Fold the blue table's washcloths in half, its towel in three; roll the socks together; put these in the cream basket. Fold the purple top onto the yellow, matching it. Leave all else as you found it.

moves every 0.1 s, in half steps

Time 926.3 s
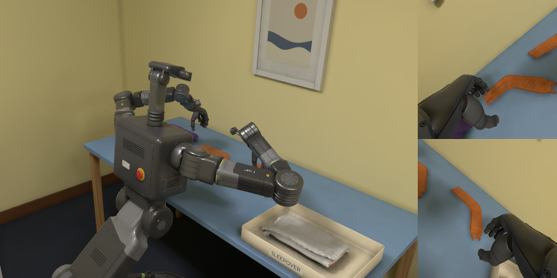C523 R559695630500600500571500570038t515520624i521574625m504573625r488574621l472576609e571667541 L493688726500600500426500433056t515489625i521418625m504418625r487417622l472417609e399658725

R468522572500482500500m500501500 L514530532500496500500t500489500i500511500m500511500r500511500l500506500
R466520572500482500500 L512528532t500497500i500502500m500501500r500506500l500504500
R466520570500482500500 L512526530t501488498i500507499m500503499r500503500l500503500
R468520570502482500500 L510526530500498498500t500498500i500502500m500502500
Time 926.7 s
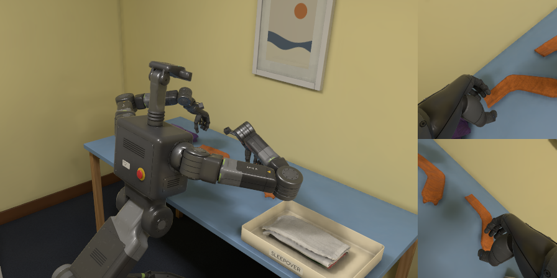C523 R553700645500600499561501579039t515520624i521574625m504574625r488575621l472577609e573671557 L496694732499600500427499431037t515479624i521427625m504425625r487427622l472425609e400660725

R468522570502482500500 L512526530500496498500t500495499i500504500m500503500
R468522572502482500500 L512528530t501488497i500507498m500505499
R468522570500482500500 L512528532502496500500t500502500i500499500m500501500
R468520570500482500500 L512528532
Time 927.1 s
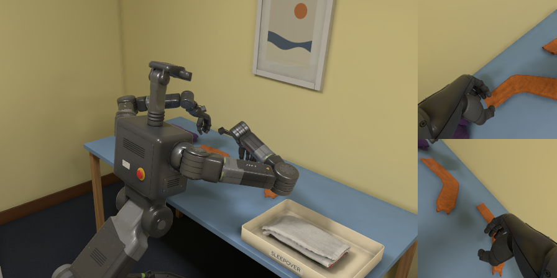C523 R547705659500600500551500586039t515520624i521574625m504574625r488575621l472577609e573675571 L498700739500600500429500430021t516469622i521434624m504431624r487428622l472427609e402663726

R468520570500484500500 L512526530t499508502
R468520570502484500500 L512526530500498500500
R468520570502482498500 L512526530500496500500
R468520570502482500500 L514526528
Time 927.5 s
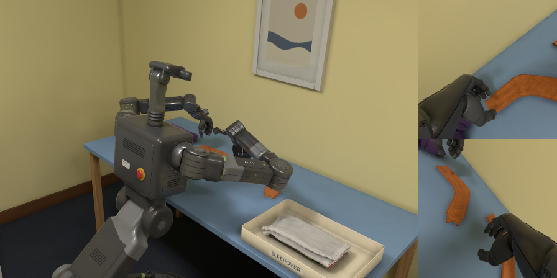C523 R540709674500600499541501591039t515520624i521574625m504574625r488575621l472577609e570677584 L501706746500600499430499428033t515477624i521429625m504429625r487428622l472427609e405665726

R468520570502482500500 L514526528
R468520568502482500500 L512526530502496500500e516502502
R468520568502482500500 L512526530e518502502
R468520570500484500500 L514526530500496498500e518508500
